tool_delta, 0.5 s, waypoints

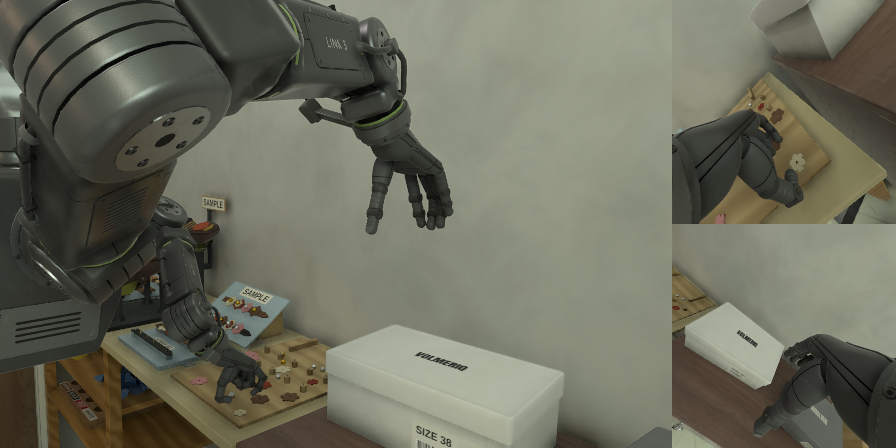R 79 76 613, 0 100 0, 73 0 68, 81, tips 13 -10 103, 18 89 104, 3 90 105, -11 90 102, -24 88 86. L -169 460 917, 0 100 0, -78 0 -63, 25, tips 13 -13 90, 13 -65 91, 5 -36 62, -8 -34 55, -17 -32 50. Base. Camera 494, 0 13 99, 100 -2 0

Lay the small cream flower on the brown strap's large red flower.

R500500500 L498500501500500500501t501500500i500500500m500500499r500500500l500500500 B500500500
